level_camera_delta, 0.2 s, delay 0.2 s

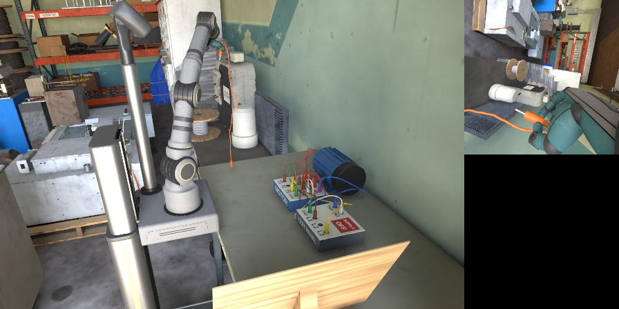R -53 163 1486, 60 67 44, -55 -5 83, 2, tips 14 28 90, 16 46 92, 5 38 52. Base. Camera 764, -2 41 91, 100 6 0

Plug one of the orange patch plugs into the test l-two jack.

R500500500500500500498t502511495i502490494m500500500 B500500500
